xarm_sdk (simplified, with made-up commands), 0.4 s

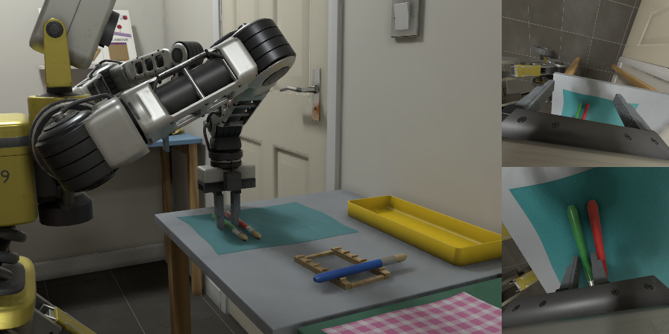R 351 38 15, 0 0 -100, 100 2 0, 21. L 337 245 150, 1 0 -100, 100 1 1, 110. Base. Camera -8 -978 347, 37 91 -20, 93 -38 -1
right.set_servo_cartesian([350.8, 37.7, 14.7, 179.8, 0.0, 90.9])
right.set_gripper_position(163)
left.set_servo_cartesian([336.6, 244.5, 150.3, 179.7, 0.0, 90.8])
left.set_gripper_position(850)
base.move(0.0, 0.0, 0.0)

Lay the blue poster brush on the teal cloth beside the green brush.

right.set_servo_cartesian([354.7, 26.5, 63.2, 180.0, 0.1, 101.6])
left.set_servo_cartesian([336.6, 244.7, 150.3, 179.7, 0.0, 90.8])
base.move(-0.1, 0.0, 0.0)
